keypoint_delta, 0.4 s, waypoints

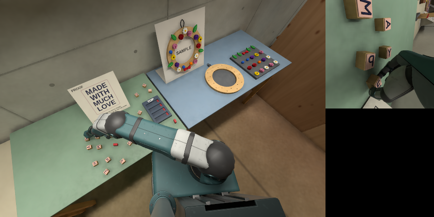R -493 923 344, -19 72 67, -85 23 -48, 11, tips 15 29 124, 15 67 125, 6 43 74. Base. Camera 945, 0 87 49, 100 0 0

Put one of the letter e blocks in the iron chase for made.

R523473505492504494511499504t501512496i501488496m500500495 B500500500
